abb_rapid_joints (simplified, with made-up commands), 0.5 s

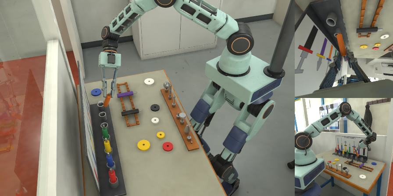R joints 41 53 -10 83 60 74 22, 547 -255 150, 46 61 -64, -89 35 -30, 20. Torso joints 336. Base. Camera 891 630 946, -39 -63 -67, -83 56 -4
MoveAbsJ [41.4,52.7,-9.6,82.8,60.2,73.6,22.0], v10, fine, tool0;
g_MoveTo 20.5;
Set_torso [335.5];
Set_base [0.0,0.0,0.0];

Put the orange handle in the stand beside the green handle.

MoveAbsJ [41.8,54.8,-5.2,86.2,71.5,72.5,34.1], v150, fine, tool0;
g_MoveTo 0.0;
Set_base [-0.1,-0.1,0.0];
